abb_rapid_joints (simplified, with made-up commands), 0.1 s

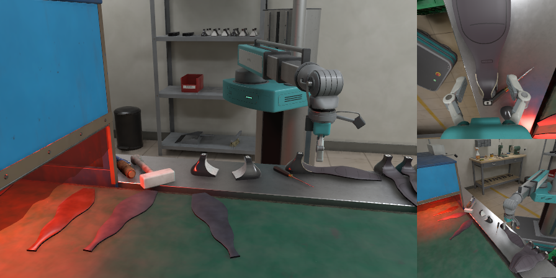R joints -65 99 122 0 -90 114, 343 639 54, -1 1 -100, 75 66 0, 60. Torso joints 510. Camera 1093 1232 407, -52 -79 -32, -83 55 -1
MoveAbsJ [-65.2,99.4,122.2,0.5,-89.7,114.2], v10, fine, tool0;
g_MoveTo 59.7;
Set_torso [509.5];

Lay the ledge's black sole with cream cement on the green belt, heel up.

Set_torso [481.7];
